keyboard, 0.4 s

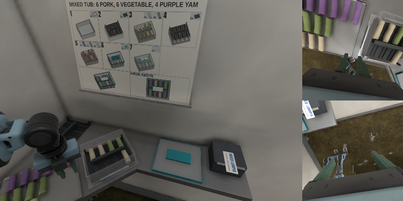R 410 365 62, 0 100 0, 97 0 -24, 110. L -286 481 255, -1 100 0, 85 1 52, 28. Base. Head 14 35. Camera 1388, 0 57 82, 100 0 0

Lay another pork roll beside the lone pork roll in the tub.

L> a73 f9 s50 q1
